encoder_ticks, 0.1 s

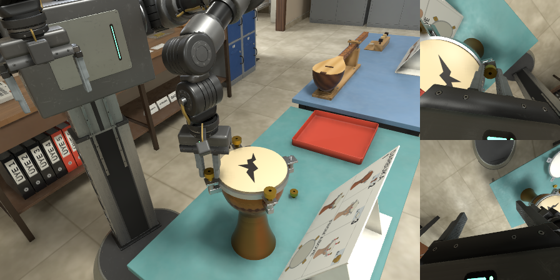R joints 136 25 -95 130 -72 41 -161, 360 -143 545, 0 0 -100, 0 100 0, 110. L joints 106 9 -116 95 -65 14 -54, 526 86 310, 0 0 -100, -76 -65 0, 25. Torso joints 804. Base. Camera 989 -206 780, -69 45 -57, 60 79 -10
3597,2333,970,3522,1225,2517,221,110,3255,2147,727,3126,1305,2209,1434,25,804,0,0,2048

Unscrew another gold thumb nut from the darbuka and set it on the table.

3596,2331,969,3521,1225,2516,221,110,3231,2159,768,3118,1263,2191,1777,21,804,0,0,2048
